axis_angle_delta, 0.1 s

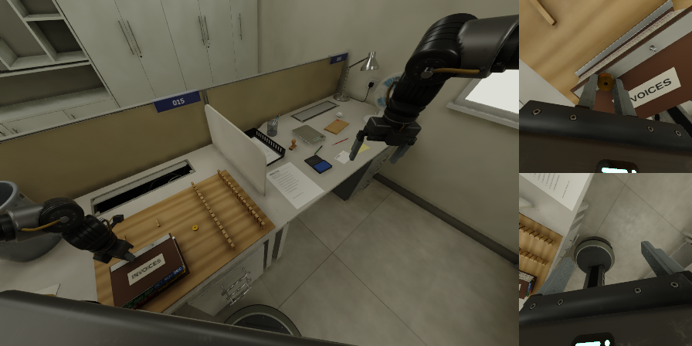R 568 -285 428, 0 0 -100, 0 -100 0, 110. L 286 521 102, 0 0 -100, -9 -100 0, 26. Base. Camera 129 10 777, 69 8 -72, 12 -99 0

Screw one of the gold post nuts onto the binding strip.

right position: 0.0 0.0 0.0
left position: 0.0 -0.2 -0.1; rotation: 0.00 0.00 -1.00 27.5; gripper: 0.0
base: 0.0 0.0 0.0
